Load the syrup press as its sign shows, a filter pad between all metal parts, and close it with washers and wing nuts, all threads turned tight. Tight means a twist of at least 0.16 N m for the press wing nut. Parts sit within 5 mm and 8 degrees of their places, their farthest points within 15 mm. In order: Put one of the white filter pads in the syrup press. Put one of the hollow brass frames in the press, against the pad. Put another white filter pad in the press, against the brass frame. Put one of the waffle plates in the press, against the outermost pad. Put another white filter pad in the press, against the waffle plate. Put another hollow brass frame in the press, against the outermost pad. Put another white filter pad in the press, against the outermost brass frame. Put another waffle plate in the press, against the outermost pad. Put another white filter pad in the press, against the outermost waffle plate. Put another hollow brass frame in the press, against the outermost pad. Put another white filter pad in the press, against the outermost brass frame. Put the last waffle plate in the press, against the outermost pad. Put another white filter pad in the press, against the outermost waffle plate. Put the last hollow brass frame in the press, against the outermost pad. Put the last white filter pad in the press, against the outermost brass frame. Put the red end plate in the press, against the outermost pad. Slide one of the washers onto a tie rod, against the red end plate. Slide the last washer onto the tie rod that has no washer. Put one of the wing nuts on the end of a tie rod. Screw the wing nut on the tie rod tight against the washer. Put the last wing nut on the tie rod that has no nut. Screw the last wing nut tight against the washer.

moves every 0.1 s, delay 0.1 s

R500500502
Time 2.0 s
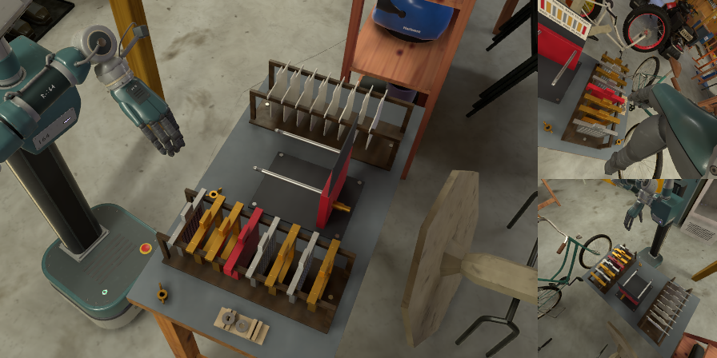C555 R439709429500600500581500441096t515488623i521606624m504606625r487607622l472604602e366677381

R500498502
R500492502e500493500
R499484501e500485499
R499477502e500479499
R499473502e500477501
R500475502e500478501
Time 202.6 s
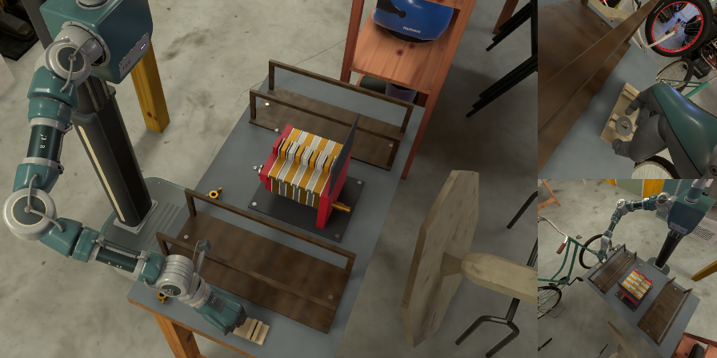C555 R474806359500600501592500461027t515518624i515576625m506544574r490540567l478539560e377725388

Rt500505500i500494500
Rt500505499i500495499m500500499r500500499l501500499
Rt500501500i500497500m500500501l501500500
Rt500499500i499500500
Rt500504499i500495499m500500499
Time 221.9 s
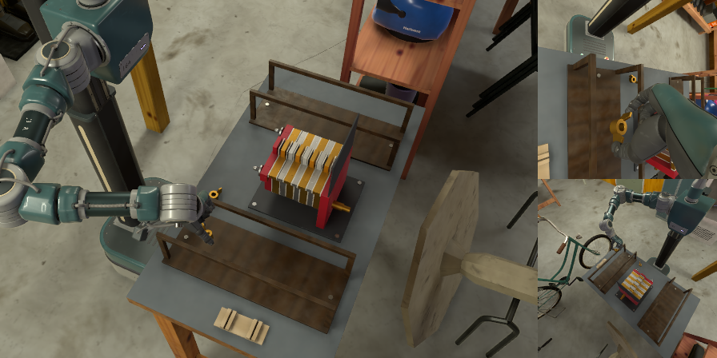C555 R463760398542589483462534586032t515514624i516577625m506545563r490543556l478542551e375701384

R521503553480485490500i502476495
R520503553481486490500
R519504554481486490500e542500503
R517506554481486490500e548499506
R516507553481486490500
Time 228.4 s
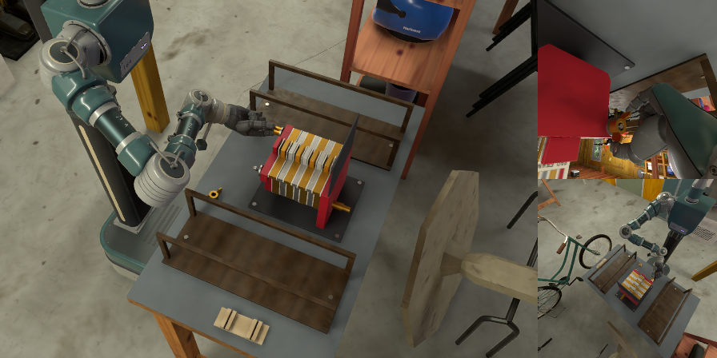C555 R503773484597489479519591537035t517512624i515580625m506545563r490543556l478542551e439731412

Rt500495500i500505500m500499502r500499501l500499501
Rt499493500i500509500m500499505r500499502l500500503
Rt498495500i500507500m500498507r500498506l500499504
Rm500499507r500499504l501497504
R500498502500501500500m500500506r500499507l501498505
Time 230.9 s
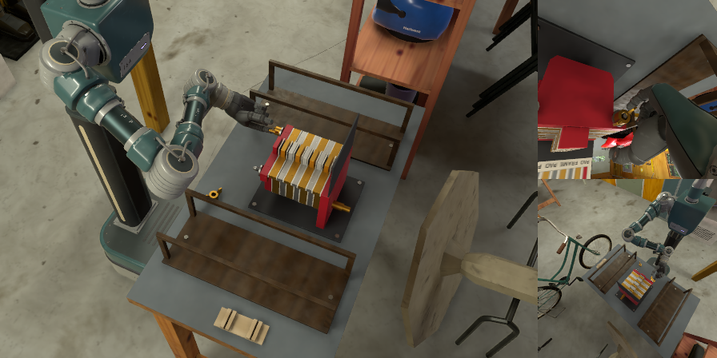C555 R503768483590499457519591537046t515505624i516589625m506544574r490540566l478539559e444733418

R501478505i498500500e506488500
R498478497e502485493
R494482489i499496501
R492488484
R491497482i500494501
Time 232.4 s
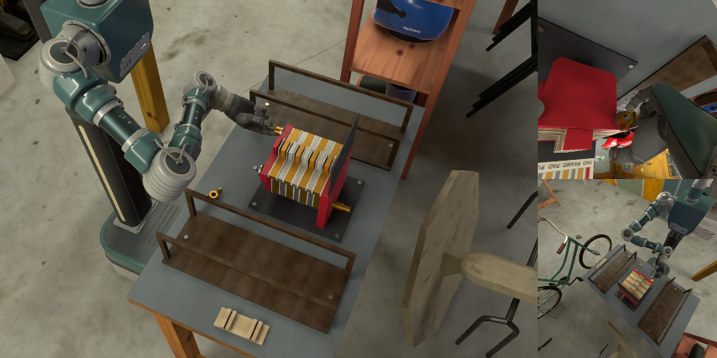C555 R503769482590498456519591537045t515505624i517586625m506544574r490540566l478539559e443733417

R503479511i498503500
R500477503i498500500
R497479495i498498500
R494484487i499496500e495487485
R491491483
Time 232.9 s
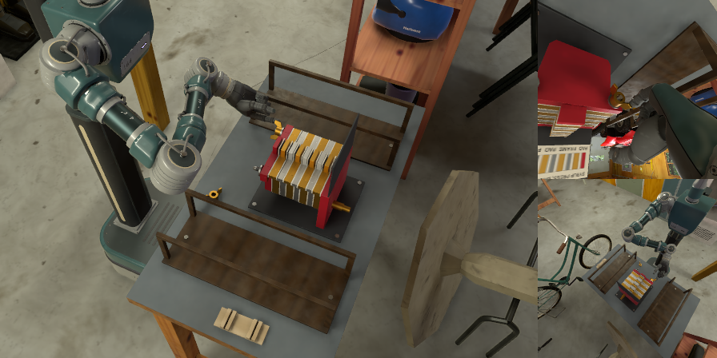C555 R503759484590499457519591537048t515505624i514593625m506544574r490540566l478539559e446729419

R491499482i501495500
R491507483i501495501
R493515487i501495501
R496519493
R499513498
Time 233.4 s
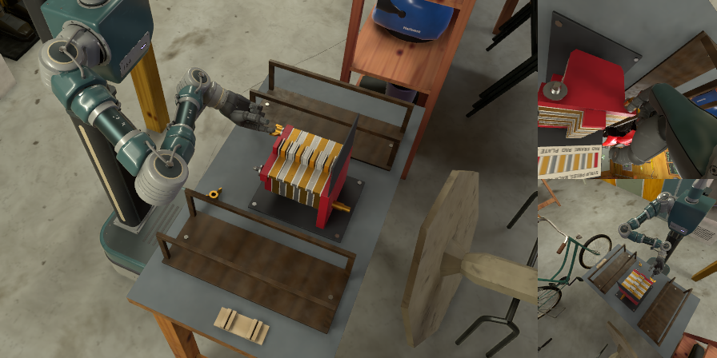C555 R499761475590498457520591537045t515505624i514586626m506544574r490540566l478539559e440727411

Ri502501500
Ri502502500
Ri501503499
Ri501504499
Ri500505499
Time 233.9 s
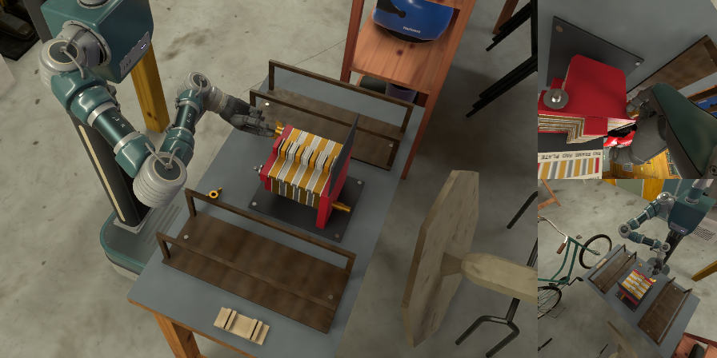C555 R499764475590498457519591537044t515505624i515585625m506544574r490540566l478539559e439729411

R501505503i500505500
R502513507i500505500
R505515512
R507512517
R508503520
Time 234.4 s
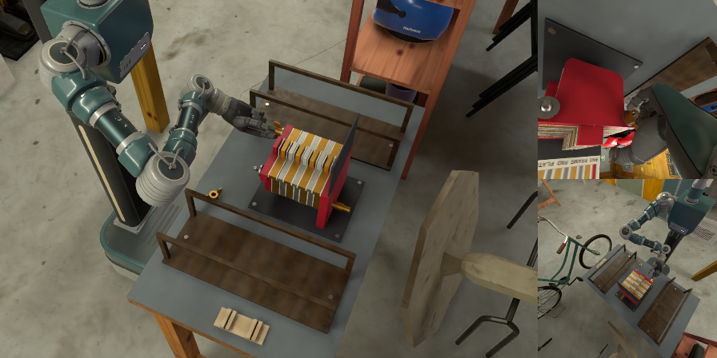C555 R501768477590498457520591537045t515505624i516587625m506544574r490540566l478539559e440732413

R508495520i499504500
R507487517
R505481512
R501479504i498499500
R497479497i498497500e501486493
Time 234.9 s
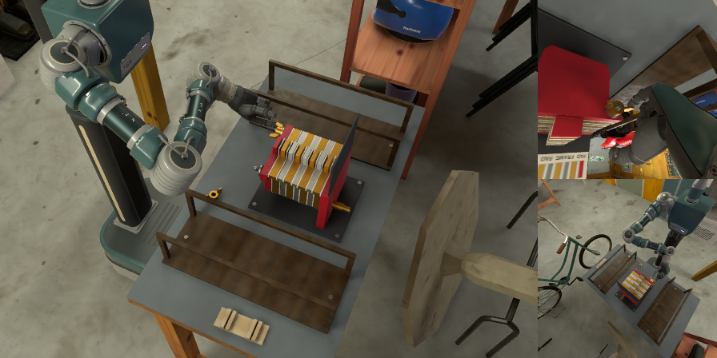C555 R505763485590499457519591537048t515505624i516593625m506544574r490540566l478539559e446732420

R494483490i499496500
R492488485i500495500
R491496482i500495500
R491503482i501495500
R493511485i501495500
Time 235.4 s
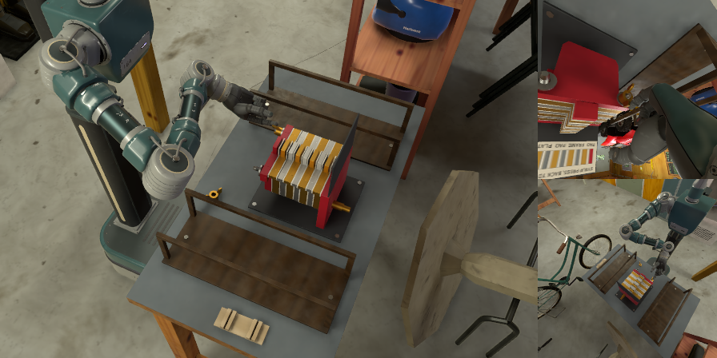C555 R501758478590498457519591537047t515505624i514590625m506544574r490540566l478539559e443727414

R495518490
R498521497
R502521505i502501501
R505517512
R508512518i501504501
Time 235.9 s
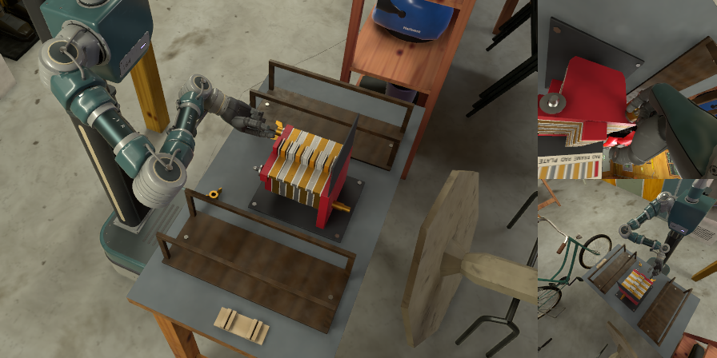C555 R500767475590498457520591537043t515505624i515584625m506544574r490540566l478539559e438731411

R509504520i500505500
R508496520i499506500
R506488517i499506499
R504482513
R502480506
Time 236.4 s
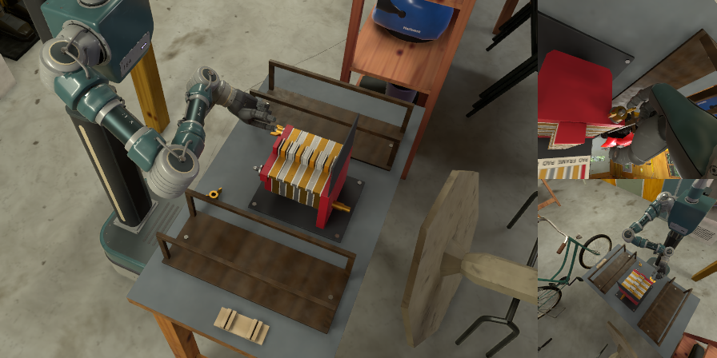C555 R505766484590499457519591537047t515505624i516591626m506544574r490540566l478539559e444733419

R500482500i498499500
R498486496i498497500
R497489495i499496500e499491493
R496492495i500493501e499492493
R496494495i500490501
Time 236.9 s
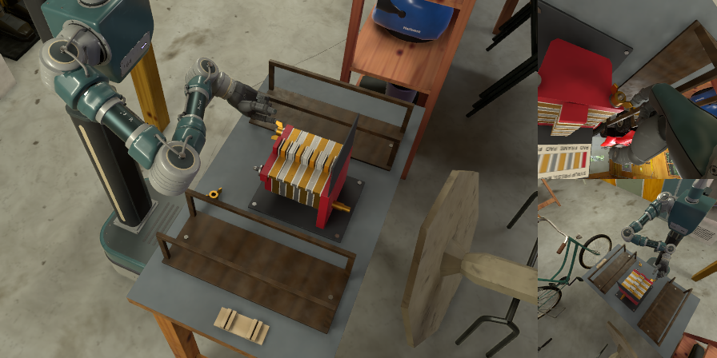C555 R504759483590499457519591537050t515505624i514597624m506544574r490540566l478539559e446729418

R496496496i501486502
R497496496i502484502
Ri503482502
Ri503479502
Ri503477502
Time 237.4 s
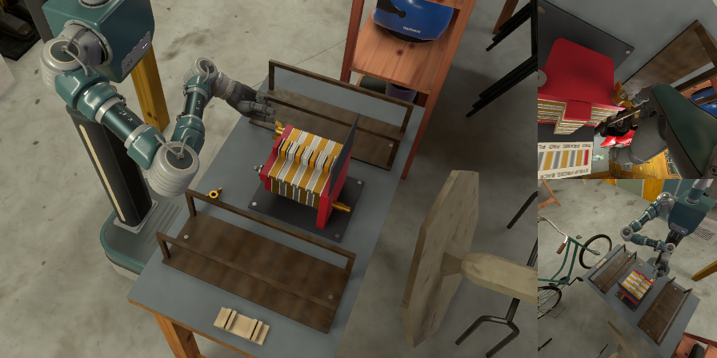C555 R504758482590499457519591538051t515505624i513599624m506544574r490540566l478539559e445728417

Ri504476501
Ri504475501
Ri504474501
Ri504474500
Ri503474500
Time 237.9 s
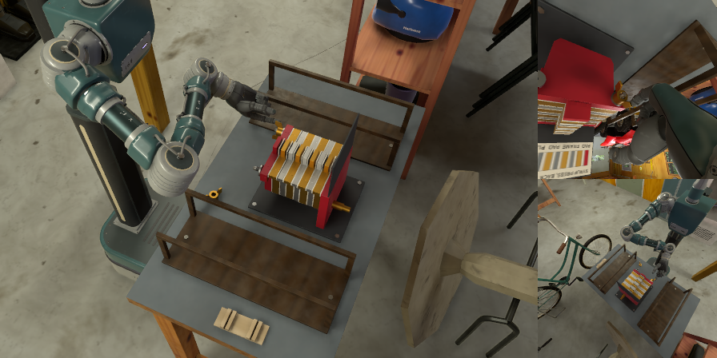C555 R504758482590499457519591538048t515505624i514594625m506544574r490540566l478539559e445728417

Ri503473499
R497498499t500505500i501492501
R497501504t500511500i501496501
R490504507501501503500t500511500i501497501
R477508506503501508500t500510500i501498501
R471512498506502514500t500503500i501491501r500500499
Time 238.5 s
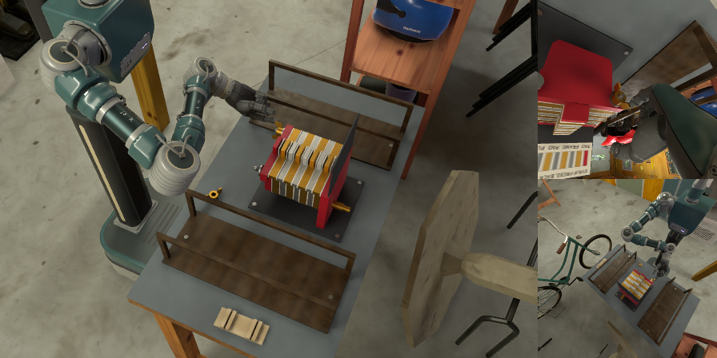C555 R502759483590500456519591538039t515514624i515592625m506544574r490540566l478539559e445729418

R474515489509503520500t501513498i501479499m500500497r500500497l501501498
R478517483511504524500t502524494i502468496
R480518481511504525500t499499500i499505499m500500501r500500501l500500501
R480518482511503525500t499491502i499511501
R480518482511504524500i499508501
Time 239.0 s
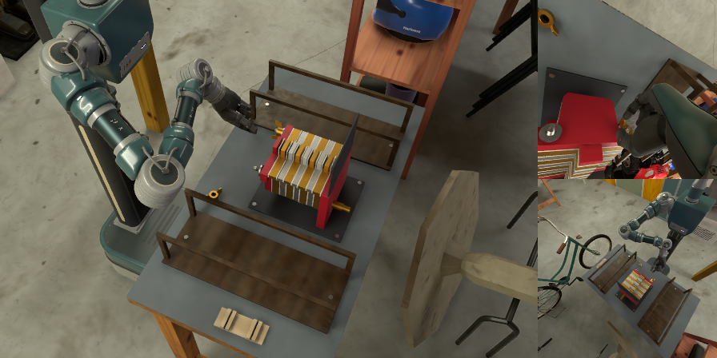C555 R489768477581538455490584553008t516533622i517568624m507544572r490540564l479540558e437731410

R480518481511504524500t500501500i500491499
R481518481512504525500t501515497i501480497m500500498r500500498l501500498
R482518481512504525500t500499500i500498500m500500501r500500501l501500500
R482519480511504525500m500500501r500500501
R481519480511504525500i499507501l500500501
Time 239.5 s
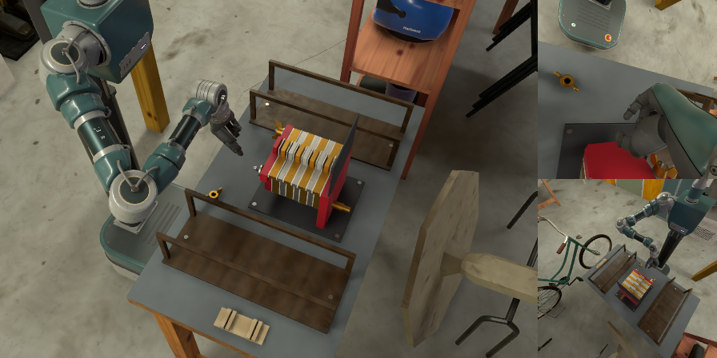C555 R478780467553577464461559571010t516530623i516566624m507544573r490540565l479539559e424730400

R482519480511504524500
R482520480511504524500
R482520480511504524500
R483522481511504523500
R484525482510503522500
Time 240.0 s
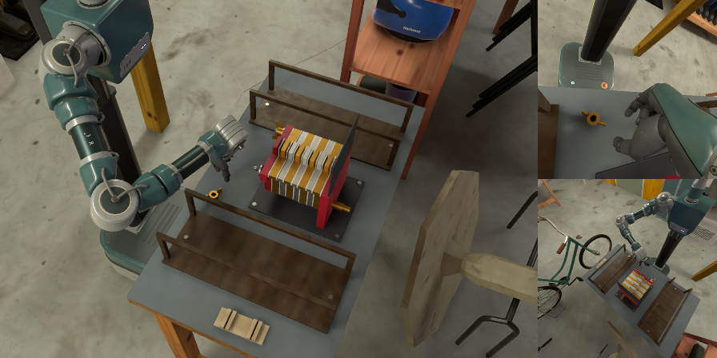C555 R467791457511598481448522583022t515521624i515573625m507544574r490540566l479539560e415732396

R488524487507502516500
R494519495503501508500
R497512500
R499505501
hold
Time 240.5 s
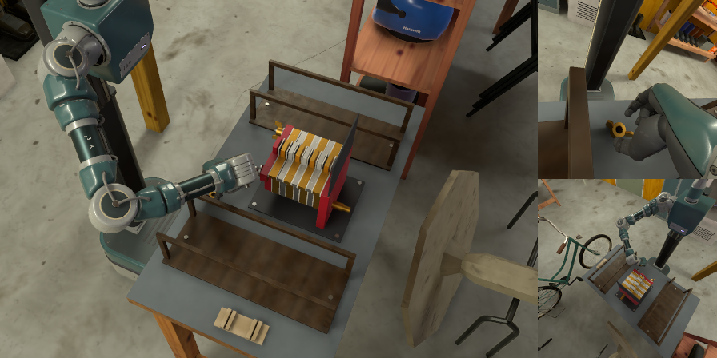C555 R461802452488599493448500586022t515521624i515573625m507544574r490540566l479539560e413737398

R500500501
hold
R500502501
R500505500500499500500
R500508499
R500509500
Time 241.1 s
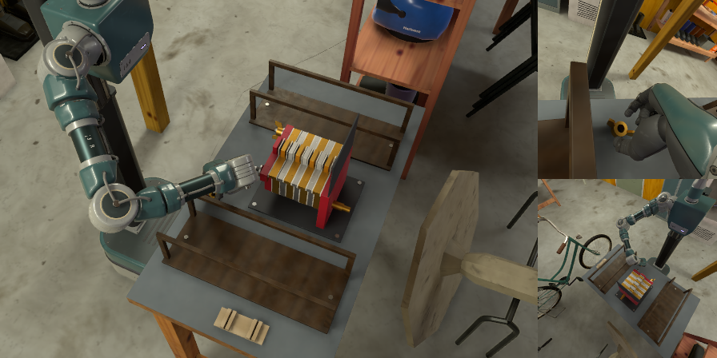C555 R461803451488599493448500585022t515521624i515573625m507544574r490540566l479539560e413738398

R500508501
hold
hold
hold
Rt500506500i500495500
Rt500512500i500490500
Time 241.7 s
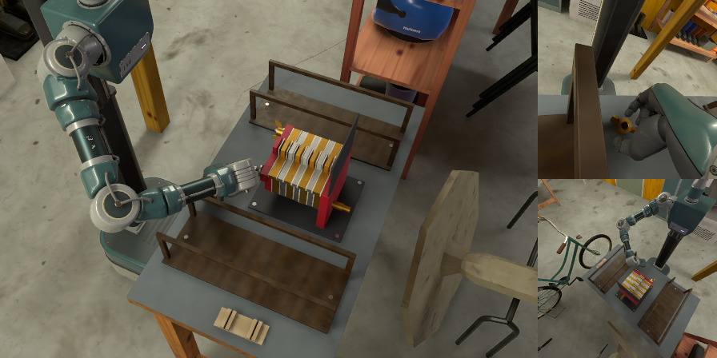C555 R461807451488599493448500585022t515521624i515573625m507544574r490540566l479539560e413739399

Ri501489500
Rt500503499i500497499r500500499
Rt501508497i501492497m500500498r500500498l500500498
Rt501516495i502485495m500500497r500500497
Rt502519494i503483495m500500497r500500497l501500497
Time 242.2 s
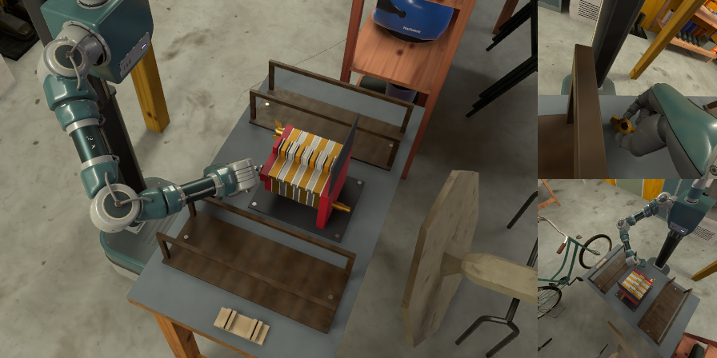C555 R461807451488599493448500585011t515528624i515566625m507544574r490540565l479539559e413739399

Ri503483494m500500497r500500497
Rt501512497i501488497m500500497r500500497l501501497
Rt501506499i500493499m500500497r500500497
R500496501m500500497r500500497l500500498
R500490501t501507498i501493498m500500497r500501497l500500498
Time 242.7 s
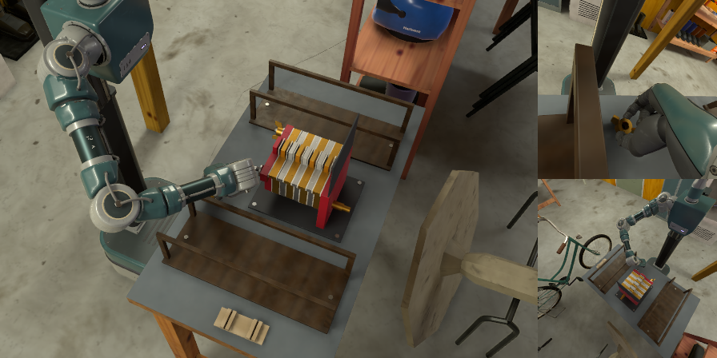C555 R461807451488599493448500585010t515530624i515565625m507544569r490540561l479540555e413739399

R501483502497499495500t501510498i501491498m500500497l500500498
R503479504492498488500
R505478506488497482500i501490498m500500497r500501498l500501498
R506480507486496479500t501512497i502488497m500501498e498484492
R507483507486496478500t501514496i502485496m500501498r500501499
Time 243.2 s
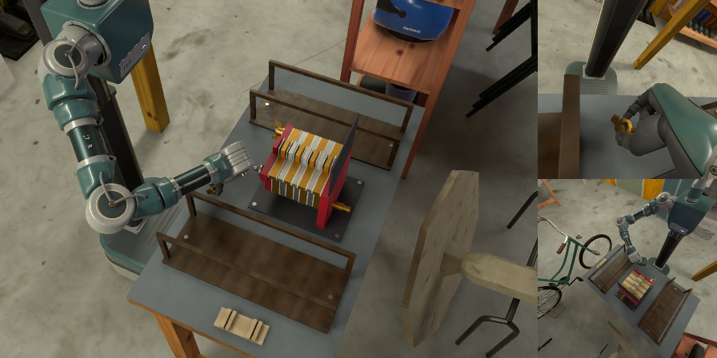C555 R463798452503598482447516583010t516530624i515566626m507544565r490541557l479540552e412735396

R507484507486496478500t501516495i502484495r499502499l500501499
R507484507486495478500t501518494i502482494
R507484506486495477500t501520494i503480493
R507485506486496477500
R507486506485496477500t502519494
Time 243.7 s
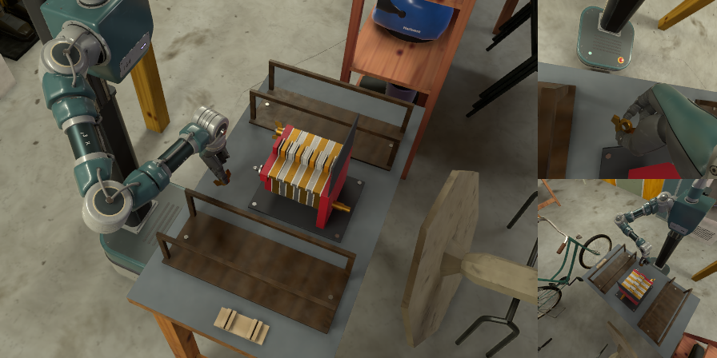C555 R469789453543581460456558569009t515531624i515565625m507545563r490543556l478542551e412730395

R508486506485496478500
R509486506486496478500
R509486505486496477500
R509487505485496477500
R510487505485496477500
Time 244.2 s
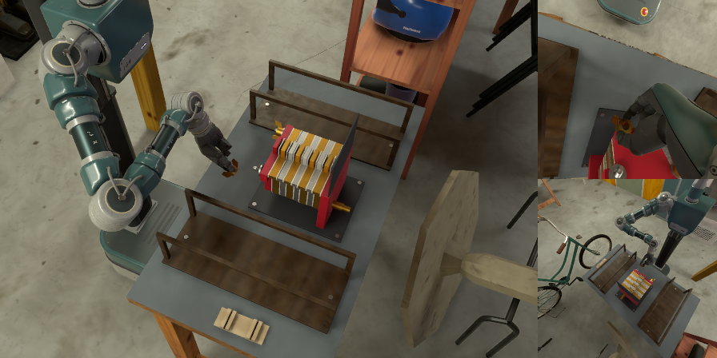C555 R474780455572544446482586547009t515531624i515565625m507545563r490543556l478542551e416733397

R511487504485495477500e509506508
R512488502488496481500e508502505
R513492499492498488500
R511496499496499494500
R505498500
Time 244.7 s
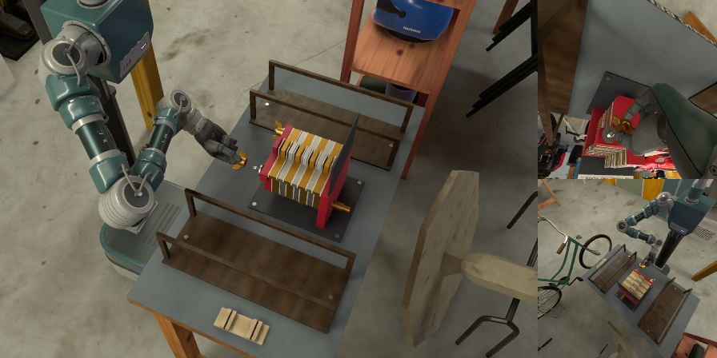C555 R481773456584505445511596525009t515531624i515565625m507545563r490543556l478542551e421736401

hold
hold
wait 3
R500500500
hold
R499500501
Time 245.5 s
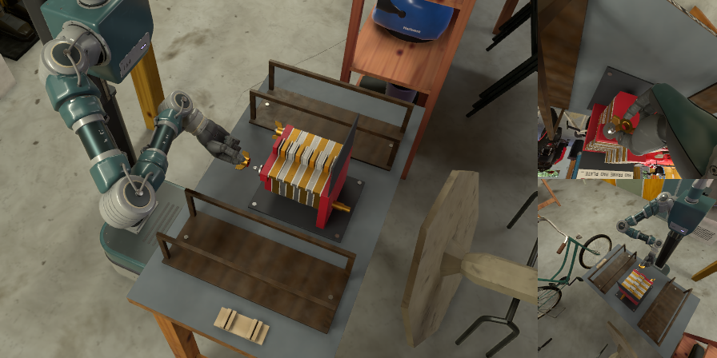C555 R482773455584503446513596524009t515531624i515565625m507545563r490543556l478542551e421736401

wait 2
R500500501
R501500500
R502500498
R502500497
R502500497500500501500
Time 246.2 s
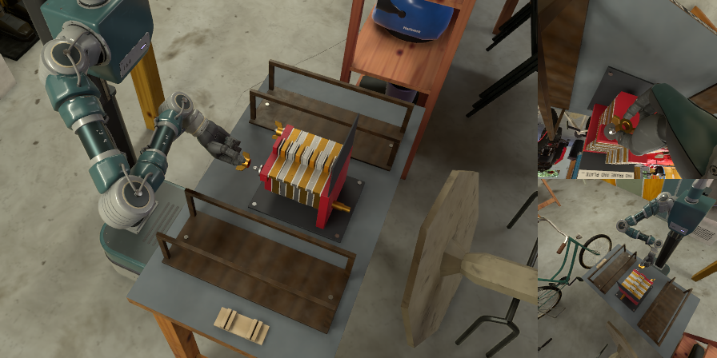C555 R483773454584503446513596524009t515531624i515565625m507545563r490543556l478542551e420736401

R503500497
R504500497
R504500498
R504500499
R504500499
